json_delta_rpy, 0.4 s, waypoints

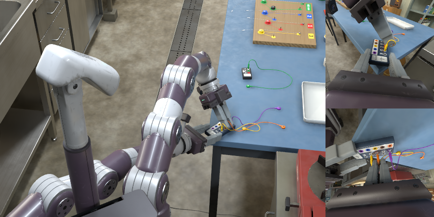R 297 -602 44, -64 -13 -76, 20 -98 0, 9. L 306 -550 16, 18 -95 -24, -98 -19 0, 49. Camera -773 171 1216, 68 -34 -65, -46 -89 -2

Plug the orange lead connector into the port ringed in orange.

{"right": {"position": {"x": 1.1, "y": -0.3, "z": -4.8}, "rotation": {"roll": 0.1, "pitch": 0.0, "yaw": 0.0}, "grip": 0.00}, "left": {"position": {"x": -1.3, "y": 3.1, "z": -24.8}, "rotation": {"roll": 3.1, "pitch": 0.5, "yaw": 0.3}, "grip": 0.42}}
